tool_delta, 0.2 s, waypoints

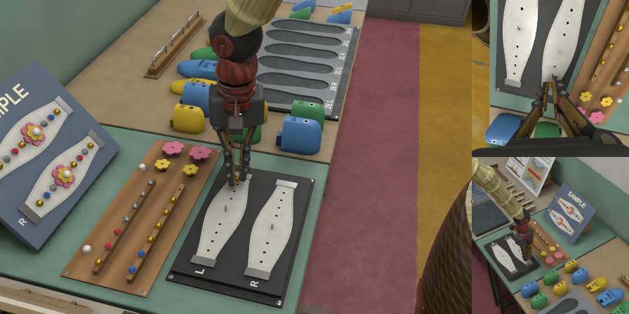R 2 605 730, 1 100 4, -100 1 -2, 7. Camera 651, 0 62 79, 100 0 0

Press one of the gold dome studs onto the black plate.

R501499507500500500493
